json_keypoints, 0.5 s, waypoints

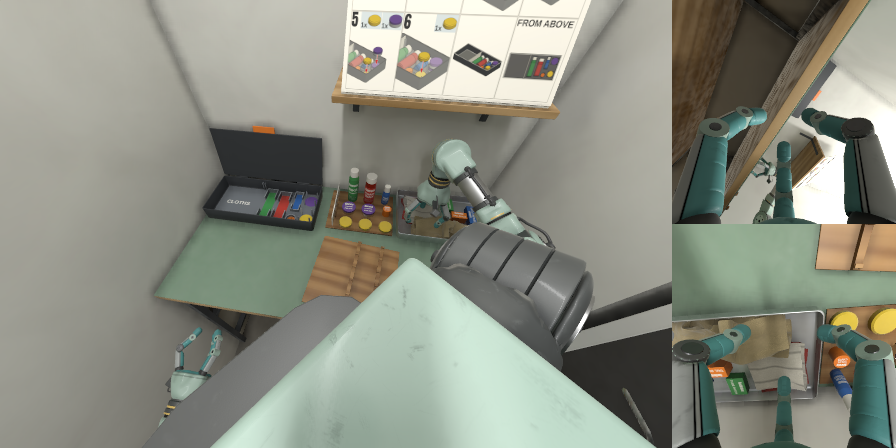R 254 -599 909, -1 0 -100, 100 8 -1, 84, tips 0 -50 146, 43 25 146, -43 25 146. L 439 111 777, 66 -75 0, 66 58 49, 46, tips 0 31 147, 27 -16 147, -27 -16 147. Base. Head -42 52. Camera 79 -52 1504, 46 -41 -79, -67 -74 0
{"right": {"points": [254.7, -598.2, 1028.8, 202.4, -603.0, 909.1, 305.8, -594.6, 908.5], "thumb": [0.0, -50.1, 146.3], "index": [42.9, 25.1, 146.1], "middle": [-42.9, 25.1, 146.3]}, "left": {"points": [359.7, 201.2, 777.3, 460.8, 130.3, 793.4, 417.2, 91.9, 761.2], "thumb": [0.0, 31.4, 146.8], "index": [27.1, -15.6, 146.9], "middle": [-26.7, -15.6, 147.2]}, "base": [0.0, 0.0, 0.000], "head": [-0.733, 0.908]}

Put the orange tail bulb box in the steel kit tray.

{"right": {"points": [277.6, -523.6, 1031.3, 218.8, -536.8, 911.6, 335.6, -510.9, 911.1], "thumb": [0.0, -59.5, 146.3], "index": [51.4, 30.2, 146.1], "middle": [-51.0, 30.0, 146.3]}, "left": {"points": [359.7, 200.7, 777.3, 466.1, 134.5, 797.5, 411.9, 86.7, 757.4], "thumb": [0.0, 41.0, 146.9], "index": [35.6, -20.1, 146.9], "middle": [-35.8, -20.1, 147.2]}, "base": [0.0, -0.2, 0.000]}
